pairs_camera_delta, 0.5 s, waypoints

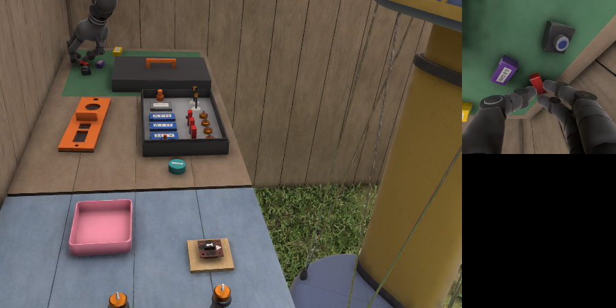R -533 -343 1614, -50 54 67, -78 6 -63, 5, tips 0 -16 175, 15 16 178, -15 7 176. Base. Camera 1412, 7 -85 -52

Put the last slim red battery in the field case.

position x=+0 y=-16 z=+22 rotation rx=+1.4 ry=-22.4 rz=-13.6 grip=-5 thumb thumb_x=+0 thumb_y=+5 thumb_z=-2 index index_x=+0 index_y=-7 index_z=-2 middle middle_x=+0 middle_y=-2 middle_z=+0
